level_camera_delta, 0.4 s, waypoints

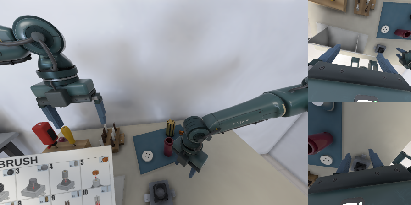R 120 428 230, -1 100 0, 67 1 -74, 54. L -214 197 236, 0 100 0, 99 0 15, 110. Base. Head -9 29. Camera 529, 0 49 87, 100 0 0

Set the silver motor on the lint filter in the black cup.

R566498653500537500500 L500500500500500500500 B500500500
